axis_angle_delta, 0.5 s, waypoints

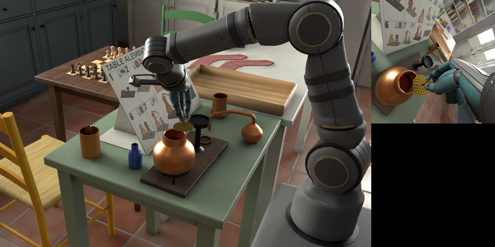R 438 -90 206, -17 -1 -99, 7 -100 0, 5, tips 13 29 104, 20 46 106, 5 47 105. Base. Camera 86 676 645, 36 -80 -48, -90 -43 4

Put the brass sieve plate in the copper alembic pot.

position: 2.0 0.5 -1.7; rotation: -0.15 -0.97 0.17 0.3; gripper: 0.0; thumb: 0.2 1.3 -0.4; index: -0.2 -0.7 -0.3; middle: 0.0 -0.7 -0.3
base: 0.0 0.0 0.0
